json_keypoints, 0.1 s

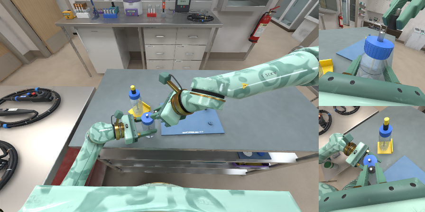R 353 20 183, 25 58 -77, 91 -41 -1, 19. L 366 41 78, 34 -91 -22, -94 -35 0, 57. Camera 120 2 531, 61 1 -79, 2 -100 0
{"right": {"points": [323.0, -49.4, 276.1, 335.6, 28.4, 183.5, 371.1, 12.4, 183.1]}, "left": {"points": [325.2, 150.7, 104.4, 329.8, 27.4, 78.4, 402.3, 54.3, 78.4]}}

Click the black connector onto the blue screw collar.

{"right": {"points": [318.0, -43.8, 275.4, 339.1, 30.5, 183.0, 357.3, 22.3, 182.7]}, "left": {"points": [325.5, 150.6, 103.3, 334.5, 29.1, 77.0, 397.8, 52.5, 77.0]}}
